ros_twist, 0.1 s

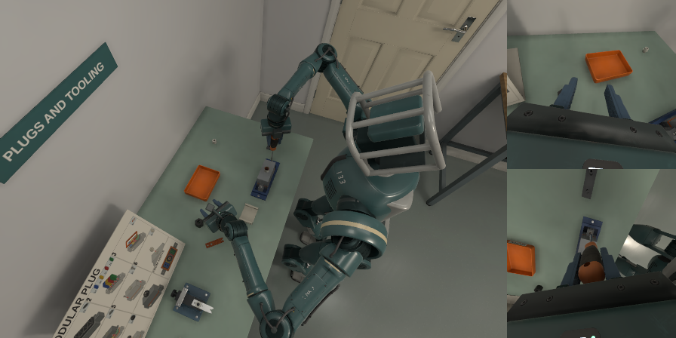R 377 -128 210, -2 -1 -100, -89 -45 2, 33. L 535 195 123, 71 -41 -57, -49 -87 1, 50. Base. Camera 257 521 1096, 15 -48 -86, -94 -33 2

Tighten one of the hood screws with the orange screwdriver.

right_twist: {linear: {x: 0.004, y: -0.002, z: -0.001}, angular: {x: -0.01, y: 0.00, z: 1.92}}
right_gripper: {position: 0.000}
left_twist: {linear: {x: 0.000, y: 0.000, z: 0.000}, angular: {x: 0.00, y: 0.00, z: 0.00}}
left_gripper: {position: 0.051}
cmd_vel: {linear: {x: 0.000, y: 0.000}, angular: {z: 0.00}}
